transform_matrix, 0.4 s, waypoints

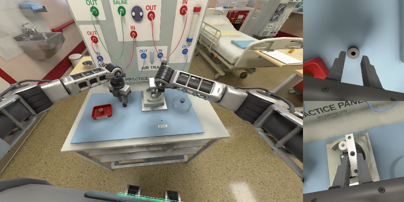R 568 19 148, 60 12 -79, 20 -98 0, 15. L 513 226 66, 0 -1 -100, -27 -96 0, 31. Base. Head 6 48. Camera 118 9 534, 66 7 -75, 11 -99 0
right matrix: 0.777 0.200 0.597 0.568 0.160 -0.980 0.120 0.019 0.609 0.002 -0.793 0.148; gripper: 0.015
left matrix: 0.962 -0.272 0.004 0.513 -0.272 -0.962 -0.005 0.226 0.005 0.004 -1.000 0.066; gripper: 0.031
base: 0.000 0.000 0.000
head: 0.107 0.845

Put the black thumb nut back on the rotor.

right matrix: 0.776 0.201 0.598 0.564 0.160 -0.980 0.122 0.043 0.610 0.001 -0.792 0.150; gripper: 0.000
left matrix: 0.962 -0.273 0.005 0.513 -0.273 -0.962 -0.002 0.226 0.006 0.001 -1.000 0.065
